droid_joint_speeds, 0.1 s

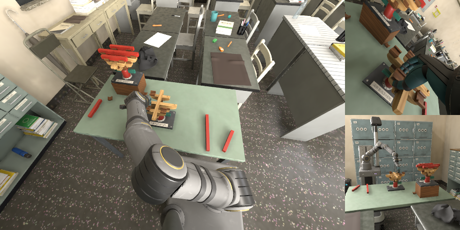R joints -103 47 -61 95 15 35 47, 394 385 198, 0 0 -100, 100 3 0, 30, tips 14 19 105, 18 62 105, 3 62 105. Torso joints 584. Base. Head 10 57. Camera 8 172 763, 54 9 -84, 17 -98 0

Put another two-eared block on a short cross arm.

[0.00, 0.00, 0.00, 0.00, 0.00, 0.00, 0.00, 0.22, -0.005, -0.017, 0.000, -0.010, 0.020, 0.001, 0.000, 0.021, 0.001, 0.000, 0.000, 0.000, 0.00, 0.00, 0.00]
